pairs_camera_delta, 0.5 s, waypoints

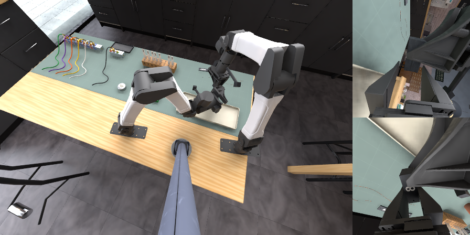R 241 -174 681, -15 47 87, -86 37 -35, 25. L 246 -148 664, 86 -35 36, 16 -47 -87, 56. Camera 622, 0 -41 -91

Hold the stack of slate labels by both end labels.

R: position x=+0 y=+0 z=+0 grip=-5 | L: position x=+8 y=-4 z=+3 rotation rx=+0.0 ry=+0.0 rz=-0.1
